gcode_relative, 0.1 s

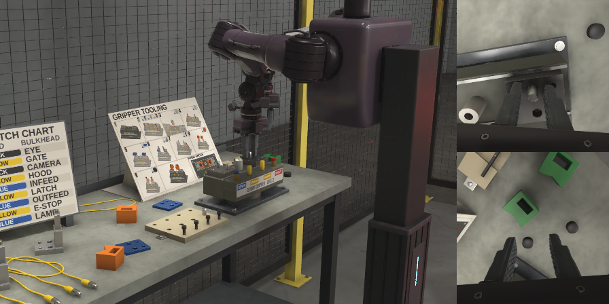R 551 -292 161, 0 0 -100, -70 -71 0, 38. L 465 -101 116, 0 0 -100, -25 -97 0, 26. Base. Camera -737 1559 657, 59 -76 -25, -79 -62 1

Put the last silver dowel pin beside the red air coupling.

T2 G91 G1 X0.5 Y-0.2 Z4.6
